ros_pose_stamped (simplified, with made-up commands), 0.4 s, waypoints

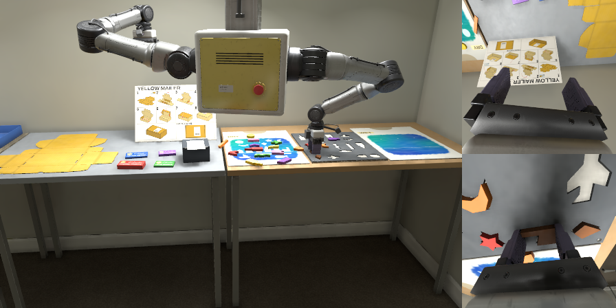R 348 -285 24, 0 0 -100, -97 -25 0, 53. L 366 515 446, 0 0 -100, 0 100 0, 94. Base. Camera -1267 -189 613, 92 17 -36, 18 -98 -1
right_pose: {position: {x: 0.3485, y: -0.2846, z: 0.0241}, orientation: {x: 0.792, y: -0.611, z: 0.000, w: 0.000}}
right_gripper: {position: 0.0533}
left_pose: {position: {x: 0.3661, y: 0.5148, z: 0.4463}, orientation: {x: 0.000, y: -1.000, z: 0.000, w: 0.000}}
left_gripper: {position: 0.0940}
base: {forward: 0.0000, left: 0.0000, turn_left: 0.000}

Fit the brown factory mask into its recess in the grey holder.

right_gripper: {position: 0.0683}
left_pose: {position: {x: 0.3659, y: 0.5147, z: 0.4467}, orientation: {x: 0.000, y: -1.000, z: 0.000, w: 0.000}}
base: {forward: 0.0001, left: 0.0000, turn_left: 0.000}
